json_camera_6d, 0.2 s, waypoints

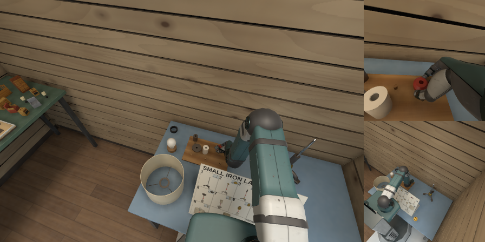R 236 167 1057, -39 27 88, 67 -58 47, 22, tips 15 20 124, 15 71 125, 7 44 71. Base. Camera 1692, 0 -63 -78
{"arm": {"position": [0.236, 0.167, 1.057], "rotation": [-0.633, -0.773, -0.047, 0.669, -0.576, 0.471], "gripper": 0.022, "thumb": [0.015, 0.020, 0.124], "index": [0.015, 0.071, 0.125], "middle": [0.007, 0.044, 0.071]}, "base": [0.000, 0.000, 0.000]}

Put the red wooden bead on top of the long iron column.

{"arm": {"position": [0.236, 0.160, 1.048], "rotation": [-0.633, -0.773, -0.048, 0.668, -0.576, 0.472], "gripper": 0.007, "thumb": [0.016, 0.032, 0.122], "index": [0.016, 0.060, 0.123], "middle": [0.007, 0.044, 0.068]}, "base": [0.000, 0.000, 0.000]}
